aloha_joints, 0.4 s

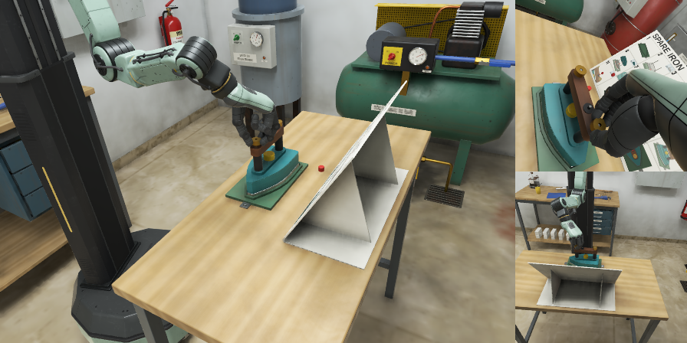R joints 29 16 89 31 -84 -55, 605 -162 983, -1 0 -100, 88 48 -1, 15, tips 18 39 148, 31 72 149, 8 72 149, -13 51 67. Torso joints 829. Base. Camera 810 -1003 1433, -20 82 -54, 98 20 -7
[0.508, 0.284, 1.545, 0.533, -1.469, -0.958, 0.13, 0.018, 0.039, 0.148, 0.031, 0.072, 0.149, 0.008, 0.072, 0.149, -0.013, 0.051, 0.067, 0.829, 0.000, 0.000, 0.000]

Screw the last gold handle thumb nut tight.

[0.404, 0.158, 1.717, 0.213, -1.265, -0.347, 0.00, 0.023, 0.063, 0.139, 0.029, 0.064, 0.145, 0.008, 0.062, 0.144, -0.013, 0.051, 0.067, 0.829, 0.000, 0.000, 0.000]
